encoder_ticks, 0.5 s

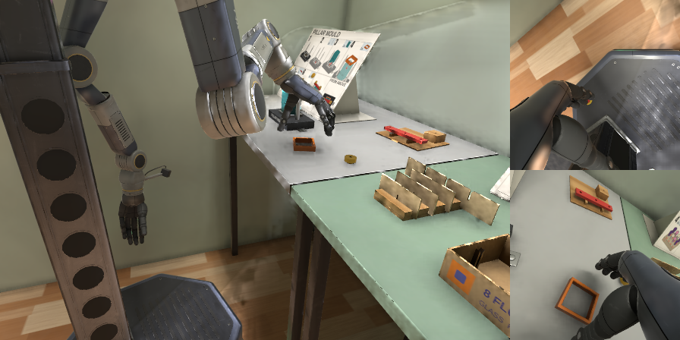R joints 36 15 -79 99 -21 -95 78, 426 -115 852, 0 0 -100, 79 -61 0, 96, tips 15 -12 123, 21 106 124, 4 106 125, -13 107 122, -27 102 103. L joints 12 -21 5 39 16 -29 53, 42 153 495, -16 -71 -69, 2 -70 72, 96, tips 15 12 123, 21 -106 124, 4 -106 125, -13 -107 122, -28 -104 102. Torso joints 652. Base. Camera -111 -699 1109, 50 75 -43, 84 -55 1
2458,2221,1144,3173,1803,963,2936,96,15,-12,123,21,106,124,4,106,125,-13,107,122,-27,102,103,2184,1807,2103,2493,2229,1718,2657,96,15,12,123,21,-106,124,4,-106,125,-13,-107,122,-28,-104,102,652,0,0,2048

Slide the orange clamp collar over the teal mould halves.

2494,2185,1121,3112,1767,1041,2953,70,15,11,124,21,88,126,4,91,125,-13,91,122,-28,93,108,2184,1808,2103,2493,2229,1718,2656,96,15,12,123,21,-106,124,4,-106,125,-13,-107,122,-28,-104,102,652,0,0,2048
